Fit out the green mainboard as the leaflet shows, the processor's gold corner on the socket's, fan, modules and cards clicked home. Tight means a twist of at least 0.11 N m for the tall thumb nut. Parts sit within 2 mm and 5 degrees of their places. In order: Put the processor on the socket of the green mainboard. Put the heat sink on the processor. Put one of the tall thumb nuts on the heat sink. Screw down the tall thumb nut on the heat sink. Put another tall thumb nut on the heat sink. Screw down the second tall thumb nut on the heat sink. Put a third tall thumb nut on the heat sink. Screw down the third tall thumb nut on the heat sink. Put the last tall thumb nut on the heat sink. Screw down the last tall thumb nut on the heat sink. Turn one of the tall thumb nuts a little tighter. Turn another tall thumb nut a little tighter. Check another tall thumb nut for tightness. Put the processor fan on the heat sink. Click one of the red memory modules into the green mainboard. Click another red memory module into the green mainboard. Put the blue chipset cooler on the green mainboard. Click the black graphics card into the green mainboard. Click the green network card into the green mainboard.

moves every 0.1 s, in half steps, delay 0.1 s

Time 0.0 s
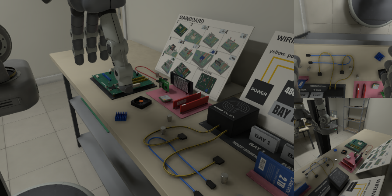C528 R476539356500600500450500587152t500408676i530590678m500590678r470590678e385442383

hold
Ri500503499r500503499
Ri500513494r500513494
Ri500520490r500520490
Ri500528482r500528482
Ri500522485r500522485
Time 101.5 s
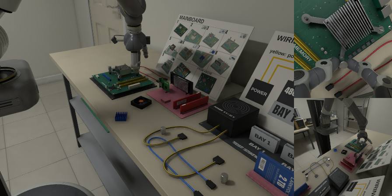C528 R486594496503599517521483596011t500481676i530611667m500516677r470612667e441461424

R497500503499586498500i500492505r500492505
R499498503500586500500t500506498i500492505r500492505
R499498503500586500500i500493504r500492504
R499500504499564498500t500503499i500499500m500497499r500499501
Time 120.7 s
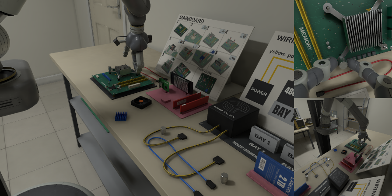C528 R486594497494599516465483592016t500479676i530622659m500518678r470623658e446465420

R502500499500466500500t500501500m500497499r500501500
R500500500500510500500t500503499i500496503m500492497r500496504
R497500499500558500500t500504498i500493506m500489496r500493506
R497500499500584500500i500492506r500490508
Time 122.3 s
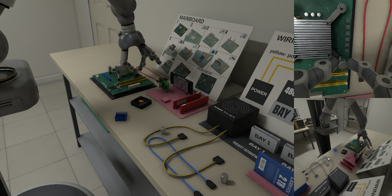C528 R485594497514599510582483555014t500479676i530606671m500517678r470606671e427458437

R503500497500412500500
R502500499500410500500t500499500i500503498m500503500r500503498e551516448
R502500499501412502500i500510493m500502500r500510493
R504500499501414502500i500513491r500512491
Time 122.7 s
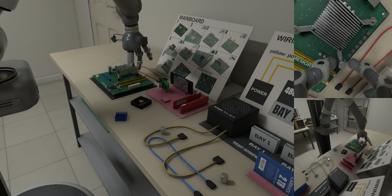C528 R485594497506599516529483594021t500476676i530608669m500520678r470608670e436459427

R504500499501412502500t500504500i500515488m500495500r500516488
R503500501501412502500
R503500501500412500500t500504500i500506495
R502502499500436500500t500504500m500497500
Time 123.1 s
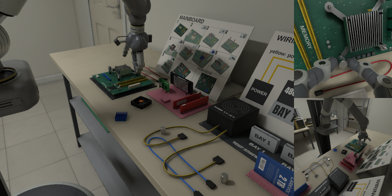C528 R486593497493599516462483591015t500479676i530623658m500517678r470623658e447465419

R500502500501472502500t500501499i500500501m500496498r500499500
R500500500500520500500t500504498i500496504m500491496r500495504
R497500499500566500500t500505498i500493506m500489495r500493506
R497498499500586500500i500493506r500492506
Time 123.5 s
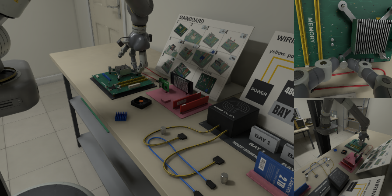C528 R486594497492599515457483589012t500481675i530623659m500516678r470622659e450468418

R497498499500590500500i500492506m500490497r500492506
R497498499500590500500i500492506r500492506
R496498501500588500500i500492506r500492505
R496500501500586500500i500492505r500492505
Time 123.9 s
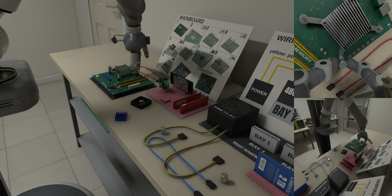C528 R486594497504599517524483596011t500480675i530614666m500515678r470612666e441461424

R496498501499586498500i500492505r500492505
R496498501499586498500i500492505r500492505
R499500503500584500500i500492505r500492505
R499500503500556500500t500506498r500492504
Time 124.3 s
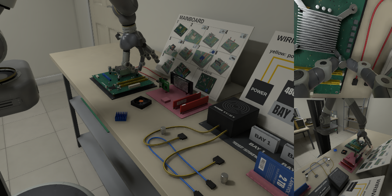C528 R486594496513599511578483560011t500480675i530604672m500515678r470603672e430458433

R499498503499520498500
hold
Rm500492497r500497501
R501500502500500500500t500505498m500493497r500498501
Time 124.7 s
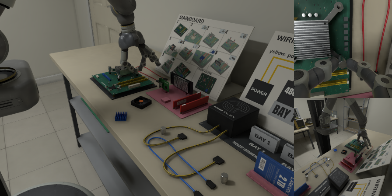C528 R486594496515598508588483545011t500480675i530600675m500515678r470596676e427458437

R499500503500502500500t500502499m500497499r500499500
Rt500499500m500501500r500501499
R501500502500472500500t500498500m500502500r500502499
R500500500500434500500t500497500m500503500
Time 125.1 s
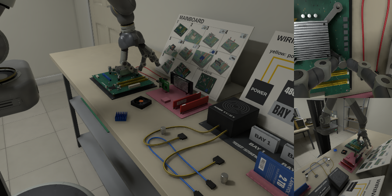C528 R485594497515598508587483546013t500479676i530599675m500516678r470595676e427458438

R501500497500416500500t500497500m500504500r500501500
R503500497500412500500t500497500m500503500
R504500499501412502500t500499500i500509494m500504500r500510495
R504500499501412502500i500514491r500519489
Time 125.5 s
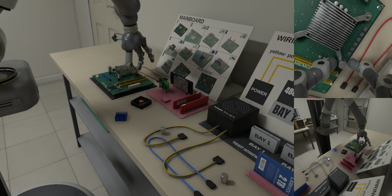C528 R485594497508599515542483589020t500476676i530600675m500519678r470597675e434459429

R502500499501412502500i500515490r500519488
R502500499500412500500t500504500i500519486m500495500r500520486
R503500501500412500500m500495500
R503502501501414502500t500504500m500495500
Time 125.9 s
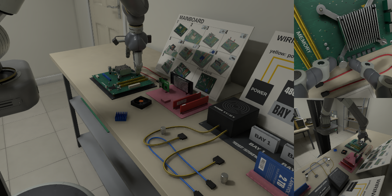C528 R486593497496599516475483595019t500477676i530619662m500519678r470620661e444464421

R503502501501442502500t500504500m500497500
Rt500501500m500497499
R499498498500530500500t500503499i500498502m500493497r500497502
R497500499500572500500t500505498i500493506m500489496r500493506
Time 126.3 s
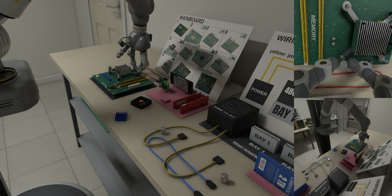C528 R486594497490598515447482583013t500480676i530624657m500517678r470624657e451468418

R497500499499588498500i500492507r500493506
R497498499500590500500t500506498i500491507r500492506
R497498499500588500500i500492506r500492506
R496500499500588500500i500492506r500492506
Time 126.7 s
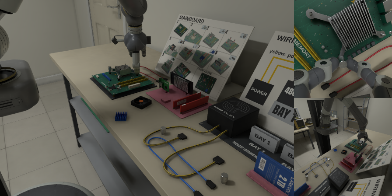C528 R486594497501599517510483598011t500481675i530615665m500515678r470616664e442462422

R496498501500588500500i500492505r500492505
R496498501500588500500i500493504r500492505e459486540
R497498503499588498500i500497502r500492505
R497498503499582498500t500505498i500498501m500493497
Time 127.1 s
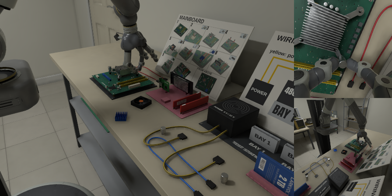C528 R486594496511599512570483569011t500481675i530606671m500515678r470606671e433458431

R499498503500552500500t500502499i500501500m500498499r500501500
R499498503500514500500t500499500i500501499m500501500r500504497
R501500502499466498500t500498500m500502500
R500500500499428498500t500497500m500503500r500503498
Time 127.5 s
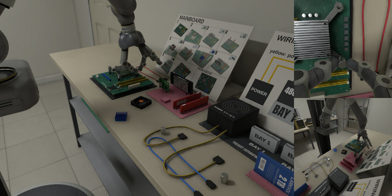C528 R485594497515599509586483548013t500479676i530607671m500516678r470606671e427458437

R503500497500414500500t500497500m500503500
R503500497501412502500m500503500
R502500499501412502500t500499500i500508495m500503500r500507495
R502500499501412502500i500512491m500503500r500511492
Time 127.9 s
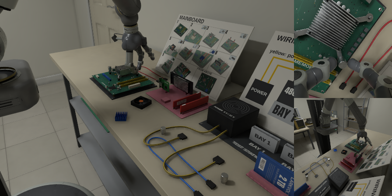C528 R485593497507599516538483591020t500476676i530608670m500519678r470609669e435459428

R504500499500414500500i500513490r500512491
R504502501500414500500t500505500i500510492m500495500r500511491
R503500501501412502500m500495500
R503500501501418502500m500495500
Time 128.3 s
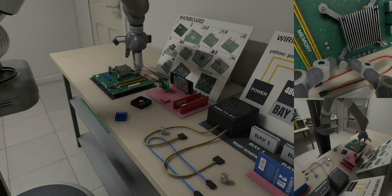C528 R486594497495599516472483594018t500478676i530620661m500519678r470622660e445464421

R502500499500450500500t500501500
R500502500500490500500t500503499i500498502m500494498r500498502
R497500499500540500500t500505498i500493506m500490496r500493506
R497500499500578500500m500492497
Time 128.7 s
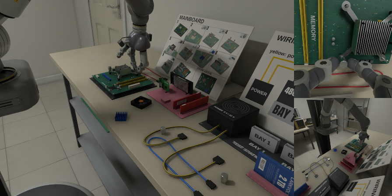C528 R486594497491599515449483584013t500480676i530624658m500516678r470624658e451468418

R497500499500588500500i500492506m500492497r500492506
R497500499500588500500t500505498i500492506m500492497r500492506
R496498499500588500500i500492506r500492506
R494498502500588500500t500506498i500492505m500491497r500492505
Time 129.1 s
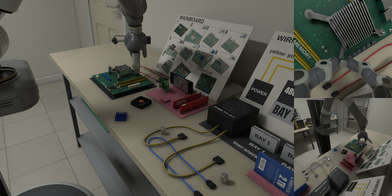C528 R486594496502599517513483598011t500481675i530614666m500516678r470614666e442462423

R496500501500588500500i500492505r500492505
R497500503500588500500i500493505r500492505
R495498504499588498500i500492505r500492505
R496498506499576498500t500504499i500496502m500495498r500496502
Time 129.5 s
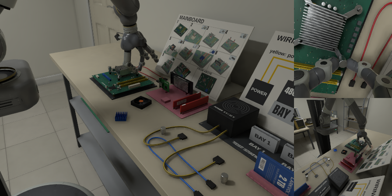C528 R486594496512599512573483567011t500481675i530606672m500515678r470605672e432458432

R498500505499544498500t500501500i500502498m500499500r500502498
R499500504500506500500t500499500m500501500r500506497
R501500502500458500500t500498500m500502500
R502500499500424500500t500497499m500504499e539504454
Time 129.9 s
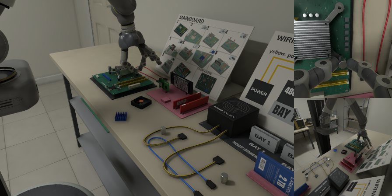C528 R485594497514599509585483550014t500479676i530605671m500516678r470606671e427458438

R503500497500412500500
R504500499500410500500m500502500r500499500
R502500499501412502500t500499500i500506496m500502500r500505496
R502500499501414502500i500512492m500502501r500508494
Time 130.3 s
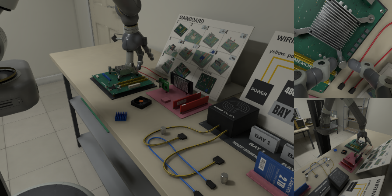C528 R485594497506599515535483592019t500477675i530606670m500520677r470607671e436459428

R504500499501414502500t500500501i500518487m500500501r500518486
R503500501500412500500t500503501m500496501r500514489
R503500501500410500500
R502502499501424502500t500504500m500495500
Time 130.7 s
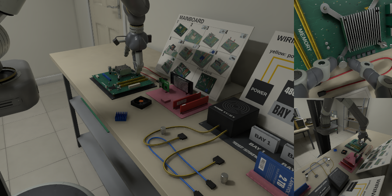C528 R486593497495599516468484593018t500478676i530623658m500519678r470623659e446465420

R502502499501456502500t500501500m500497499
R500500500500500500500t500504498i500498502m500493497r500498502e496498506
R498500501500548500500t500506498i500493506m500489496r500493506e470476522
R497500499500582500500m500489496
